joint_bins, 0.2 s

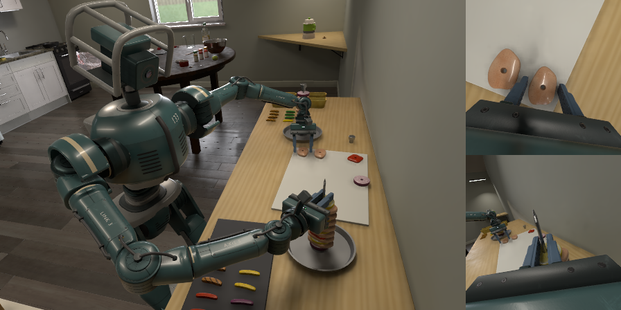R joints 69 13 -82 71 -14 24 -97, 547 169 191, 16 99 -2, 99 -16 -1, 14. L joints 98 103 -117 72 -64 74 -100, 264 637 28, 17 -31 -94, -88 -47 0, 60. Torso joints 378. Base. Camera 764 -464 704, -56 67 -50, 80 60 -9

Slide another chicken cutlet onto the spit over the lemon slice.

128 128 128 128 128 128 128 33 128 127 126 126 130 127 127 131 128 128 128 128
